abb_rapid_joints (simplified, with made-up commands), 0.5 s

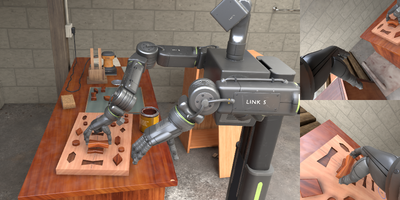R joints 95 -1 -108 81 60 -71 93, 549 108 78, -1 0 -100, 100 -1 -1, 71, tips 13 -1 104, 20 83 105, 5 83 105, -8 36 47, -18 35 43. L joints 46 127 -40 124 112 -50 9, 353 447 272, 0 0 -100, -100 0 0, 81, tips 13 10 103, 18 -89 104, 3 -90 105, -11 -90 102, -24 -88 86. Torso joints 788. Base. Camera 393 1040 720, -3 -90 -44, -100 1 4
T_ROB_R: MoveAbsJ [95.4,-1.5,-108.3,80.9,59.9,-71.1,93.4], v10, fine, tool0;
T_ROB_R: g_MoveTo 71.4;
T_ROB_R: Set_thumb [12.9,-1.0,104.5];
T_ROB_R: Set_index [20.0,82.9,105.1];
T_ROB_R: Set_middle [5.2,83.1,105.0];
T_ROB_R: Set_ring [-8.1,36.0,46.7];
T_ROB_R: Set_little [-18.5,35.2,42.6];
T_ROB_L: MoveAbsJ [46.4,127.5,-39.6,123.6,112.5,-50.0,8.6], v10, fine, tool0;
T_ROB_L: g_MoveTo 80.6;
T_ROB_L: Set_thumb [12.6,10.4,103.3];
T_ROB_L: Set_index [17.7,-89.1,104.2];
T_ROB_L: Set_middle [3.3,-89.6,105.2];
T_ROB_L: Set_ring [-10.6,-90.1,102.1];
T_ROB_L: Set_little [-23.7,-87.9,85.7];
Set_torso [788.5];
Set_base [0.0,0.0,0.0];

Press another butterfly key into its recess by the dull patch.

T_ROB_R: MoveAbsJ [82.9,-14.6,-97.9,58.4,50.0,-72.9,82.1], v200, fine, tool0;
T_ROB_R: g_MoveTo 56.4;
T_ROB_R: Set_thumb [12.7,13.3,105.3];
T_ROB_R: Set_index [19.9,76.0,106.3];
T_ROB_R: Set_middle [5.2,76.0,105.2];
T_ROB_R: Set_ring [-8.2,36.2,46.5];
T_ROB_R: Set_little [-18.2,35.2,42.6];
T_ROB_L: MoveAbsJ [46.7,127.2,-39.2,123.5,112.4,-50.6,8.9], v10, fine, tool0;
Set_torso [786.8];
Set_base [0.0,-0.1,0.0];
